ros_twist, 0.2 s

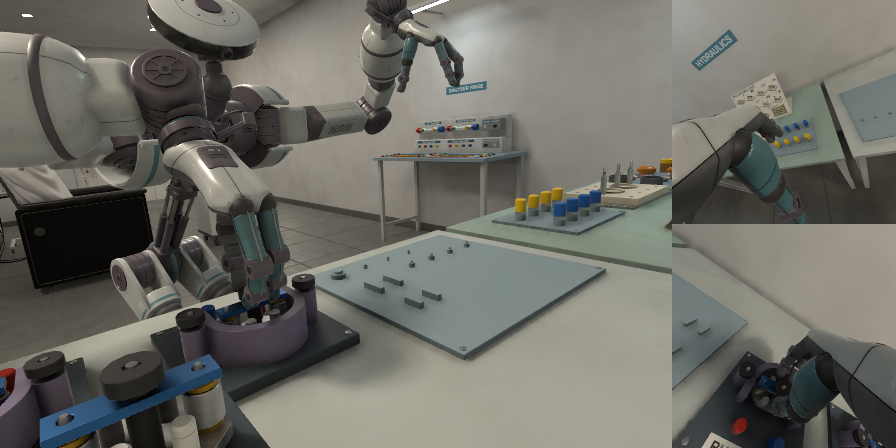R 607 -376 78, 1 0 -100, 94 -34 1, 35, tips 21 31 153, 34 86 155, 9 86 155. L 539 380 347, 0 0 -100, -100 0 0, 119, tips 22 14 152, 30 -130 154, 6 -130 154. Camera 941 -677 241, -55 80 -23, 83 55 -7

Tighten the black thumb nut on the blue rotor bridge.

right_twist: {linear: {x: 0.001, y: 0.000, z: -0.005}, angular: {x: 0.00, y: 0.00, z: 0.00}}
right_gripper: {position: 0.035}
right_thumb: {thumb_x: 0.000, thumb_y: 0.000, thumb_z: 0.000}
right_index: {index_x: 0.000, index_y: 0.000, index_z: 0.000}
right_middle: {middle_x: 0.000, middle_y: 0.000, middle_z: 0.000}
left_twist: {linear: {x: 0.000, y: 0.000, z: 0.000}, angular: {x: 0.00, y: 0.00, z: 0.00}}
left_gripper: {position: 0.119}
left_thumb: {thumb_x: 0.000, thumb_y: 0.000, thumb_z: 0.000}
left_index: {index_x: 0.000, index_y: 0.000, index_z: 0.000}
left_middle: {middle_x: 0.000, middle_y: 0.000, middle_z: 0.000}
